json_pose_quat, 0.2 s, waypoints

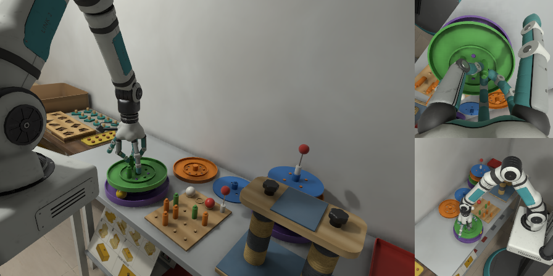R 494 72 114, 0 0 -100, 95 -32 0, 12, tips 0 -14 146, 96 -31 142, 8 12 146, -8 12 146, -89 -29 145. Base. Camera -172 -459 583, 86 31 -40, 37 -92 9
{"arm": {"position": [0.494, 0.072, 0.114], "rotation": [0.001, 0.813, 0.582, 0.001], "gripper": 0.012, "thumb": [0.000, -0.014, 0.146], "index": [0.096, -0.031, 0.142], "middle": [0.008, 0.012, 0.146], "ring": [-0.008, 0.012, 0.146], "little": [-0.089, -0.029, 0.145]}, "base": [0.000, 0.000, 0.000]}

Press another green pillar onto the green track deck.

{"arm": {"position": [0.494, 0.071, 0.105], "gripper": 0.000, "thumb": [0.000, 0.002, 0.136], "middle": [-0.001, -0.001, 0.137], "ring": [0.001, -0.001, 0.137], "little": [-0.090, -0.029, 0.145]}}
